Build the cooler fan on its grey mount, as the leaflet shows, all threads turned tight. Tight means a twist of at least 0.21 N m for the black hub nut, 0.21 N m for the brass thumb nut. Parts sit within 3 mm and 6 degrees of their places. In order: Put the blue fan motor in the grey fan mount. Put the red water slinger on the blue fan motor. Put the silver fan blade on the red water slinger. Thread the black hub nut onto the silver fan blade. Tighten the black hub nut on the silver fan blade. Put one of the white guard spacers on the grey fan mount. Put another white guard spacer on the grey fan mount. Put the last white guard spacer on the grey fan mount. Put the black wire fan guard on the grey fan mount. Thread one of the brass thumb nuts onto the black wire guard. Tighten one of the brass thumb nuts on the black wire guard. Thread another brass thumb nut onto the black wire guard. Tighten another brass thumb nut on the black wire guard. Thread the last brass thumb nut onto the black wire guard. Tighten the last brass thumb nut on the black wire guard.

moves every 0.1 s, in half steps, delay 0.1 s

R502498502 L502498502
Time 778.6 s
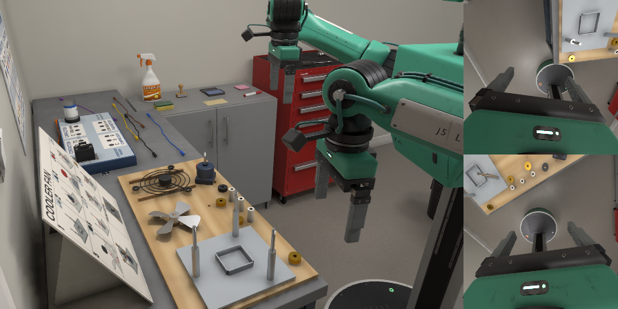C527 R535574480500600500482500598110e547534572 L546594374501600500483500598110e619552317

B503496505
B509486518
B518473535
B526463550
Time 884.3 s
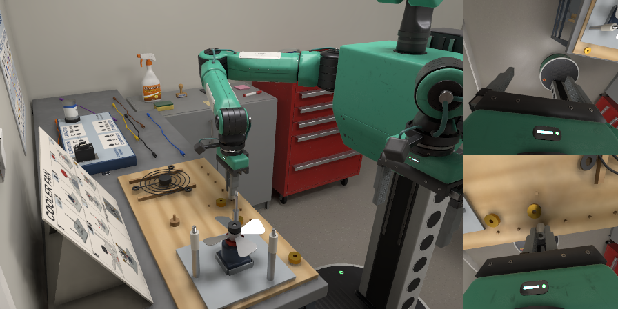C527 R504641472500600500454500589017e488570563 L573592368501600500455500589110e658558335

R504414452e494454450
R505418435
R507420425498500499500
R508422423
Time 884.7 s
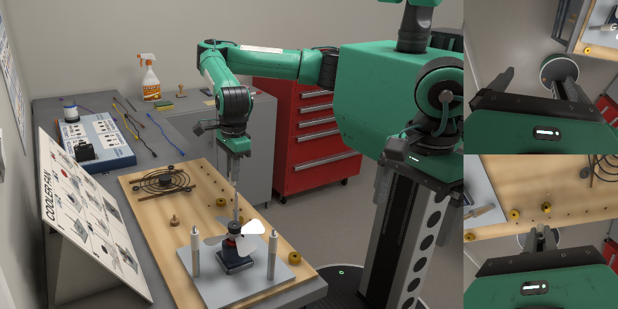C527 R505624461500600500454500589017e487561550 L573592368501600500455500589110e658558335

R504422426
R505424424
R507434419
R506448416e515470415
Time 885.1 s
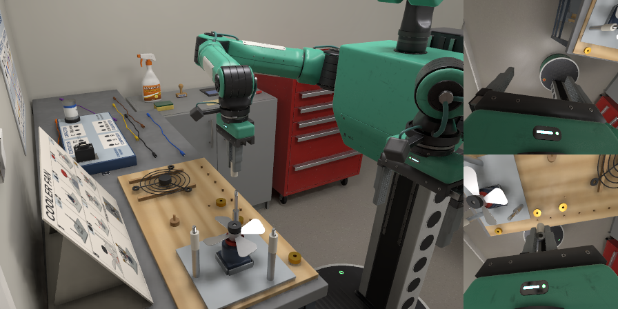C527 R506606441501600500454501589017e488553534 L573592368501600500455500589110e658558335

R505478431
R504508454
R501522481
R501520498
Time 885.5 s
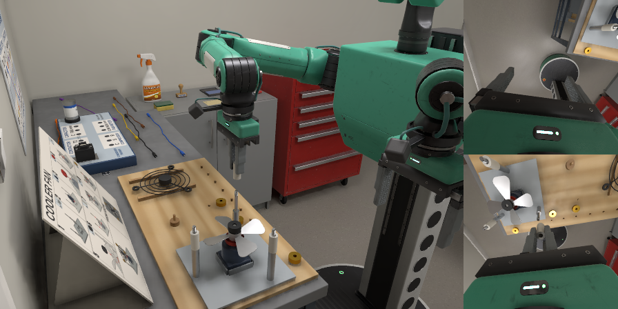C527 R507605430501600500454501589017e491552523 L573592368501600500455500589110e658558335

R500516504
R501512503500498500500
hold
hold
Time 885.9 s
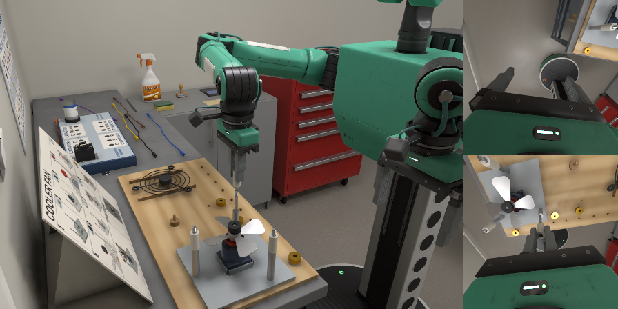C527 R507608430501600499453501588017e490554523 L573592368501600500455500589110e658558335

hold
hold
R500500504
R501504503500502500500
R501506503
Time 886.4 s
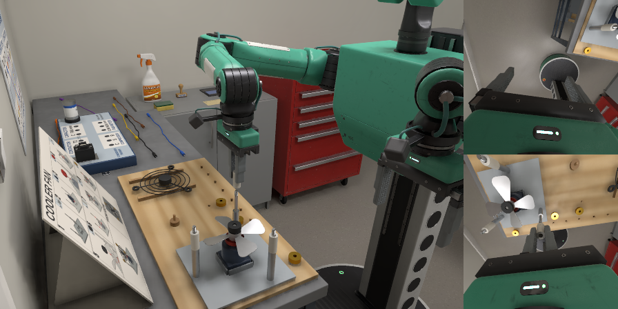C527 R507609430501600500454501589017e490554523 L573592368501600500455500589110e658558335

R501508503
R501508503
R501508503
R501508503
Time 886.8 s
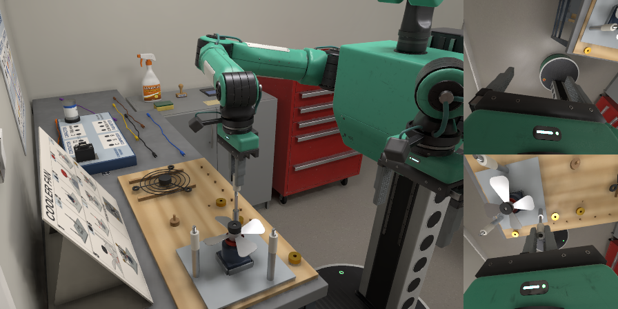C527 R507611430501600500454501589017e490555523 L573592368501600500455500589110e658558335

R501510503
R501510503
R501510503
R501508503
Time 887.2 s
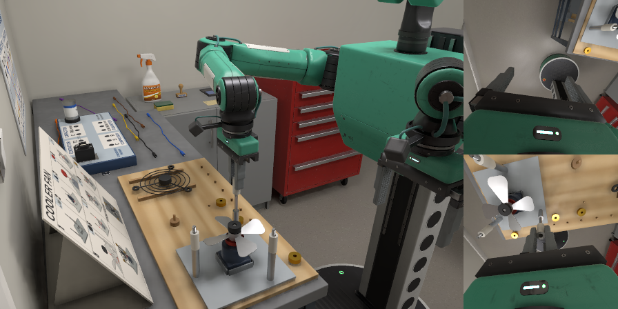C527 R507614430501600500454501589017e490556523 L573592368501600500455500589110e658558335

R501508503
R501508503
R501510503
R501510503
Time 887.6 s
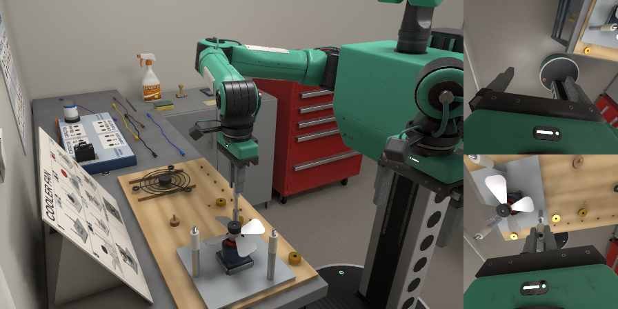C527 R507616430501600500454501589017e490558523 L573592368501600500455500589110e658558335

R501510503
R501508503
R503508503
R502510505
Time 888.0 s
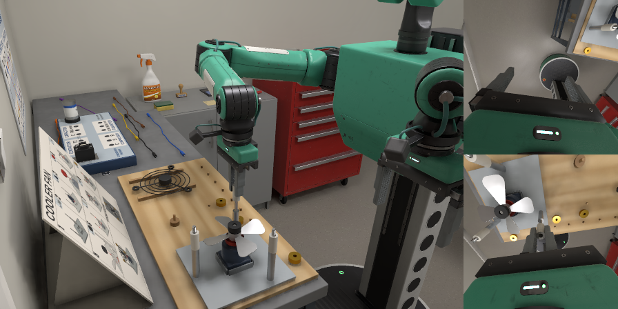C527 R507618430501600500454501589017e490559522 L573592368501600500455500589110e658558335

R500510504
R501510503
R501510503
R501510503
